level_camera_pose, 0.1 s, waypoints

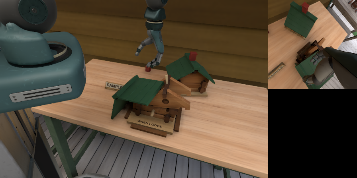R 48 296 655, -59 80 15, 77 60 -20, 51, tips 15 14 124, 21 80 125, 4 80 125. Base. Camera 1375, 1 57 82, 100 -2 0
R512574414441580515577560480051t500500500i500500500m500500500 B500500500

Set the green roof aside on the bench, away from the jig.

R511574413440580504579560493052i500499500
